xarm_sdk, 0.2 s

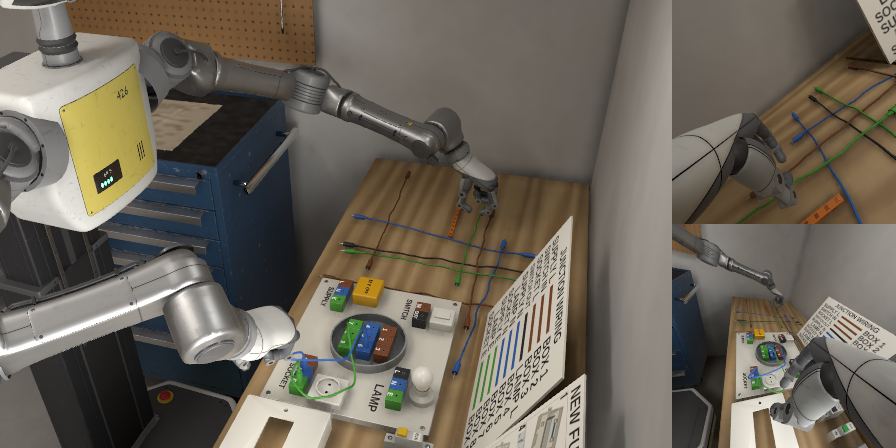R 527 -260 242, -30 19 -93, 54 84 0, 14, tips 15 29 134, 16 71 135, 7 47 80, -11 43 71. L 723 525 52, -3 -1 -100, -100 4 2, 6, tips 17 -35 123, 18 -67 124, 7 -47 80, -11 -43 72. Base. Camera 912 -895 966, -30 77 -56, 94 35 -3
right.set_servo_cartesian([527.4, -260.3, 242.5, -179.9, -20.9, 147.6])
right.set_gripper_position(112)
right.move_thumb(15.1, 29.5, 134.3)
right.move_index(16.3, 71.4, 135.4)
right.move_middle(7.0, 47.3, 80.1)
right.move_ring(-10.8, 43.2, 71.5)
left.set_servo_cartesian([723.4, 525.1, 52.1, 178.6, -0.7, -92.1])
left.set_gripper_position(47)
left.move_thumb(17.0, -34.8, 122.6)
left.move_index(18.2, -66.9, 123.7)
left.move_middle(6.8, -46.7, 80.3)
left.move_ring(-10.6, -43.3, 71.6)
base.move(0.0, 0.0, 0.0)

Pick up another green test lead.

right.set_servo_cartesian([527.8, -260.3, 242.3, -180.0, -20.9, 147.6])
right.set_gripper_position(110)
right.move_thumb(15.2, 29.3, 134.3)
right.move_index(16.1, 70.9, 135.9)
right.move_middle(6.9, 47.5, 79.4)
right.move_ring(-10.8, 43.1, 71.6)
left.set_servo_cartesian([722.2, 480.5, 45.9, 179.5, -0.2, -91.6])
left.set_gripper_position(50)
left.move_thumb(17.3, -34.6, 122.6)
left.move_index(17.9, -66.7, 123.6)
left.move_middle(6.6, -47.2, 80.1)
left.move_ring(-10.6, -42.8, 71.2)
